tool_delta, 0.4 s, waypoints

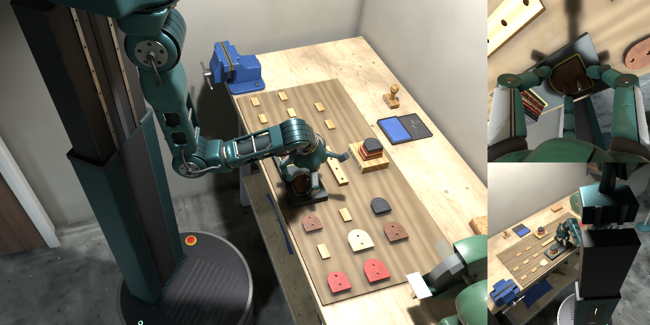R 159 972 789, 0 100 0, -70 0 -71, 65, tips 0 -40 152, 35 20 152, -36 21 152. Base. Camera 1870, -1 75 66, 100 1 0

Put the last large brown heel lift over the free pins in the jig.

R502501479500500500503t500499500i502501501m498501501 B500500500
